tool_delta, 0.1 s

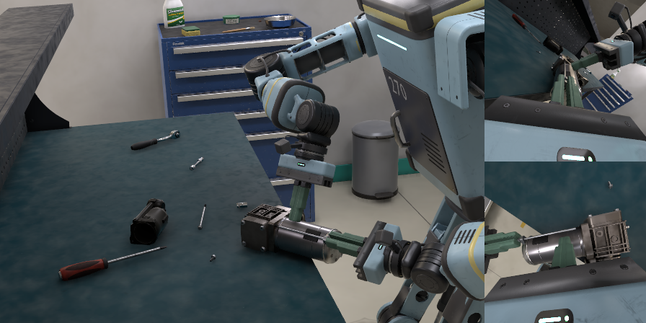R 79 612 1330, -27 90 -35, -81 -2 58, 0. L 149 629 1244, -80 -1 60, 54 -45 71, 7. Base. Camera 697, -2 34 94, 100 5 0

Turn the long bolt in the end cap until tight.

R495501510500498500500 L499499500501501511493 B500500500
